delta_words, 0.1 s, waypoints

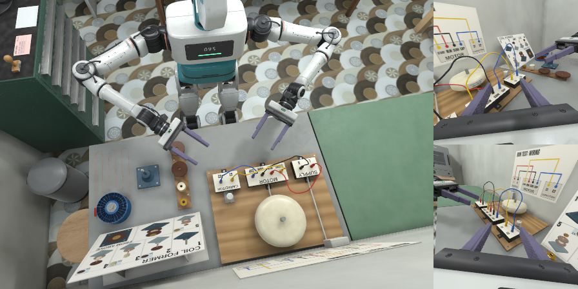R -57 990 354, 83 30 -47, -49 0 -87, 80. L 206 992 408, -54 24 -81, -83 -1 56, 80. Base. Camera 1135, 1 93 37, 100 -1 0

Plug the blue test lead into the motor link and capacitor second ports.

R right 1 down 1 tipaway 0 close 1 L down 1 near 1 tipaway 0 B500500500
